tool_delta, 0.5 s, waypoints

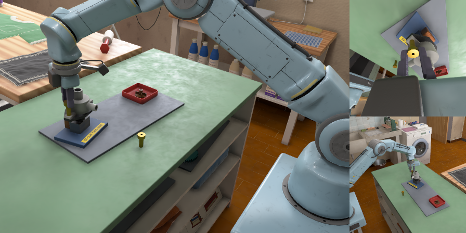R -238 449 775, 0 100 0, -60 0 80, 21. Base. Camera 586, 4 52 85, 100 -9 0

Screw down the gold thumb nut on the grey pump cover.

R510505501500500613490 B500500500
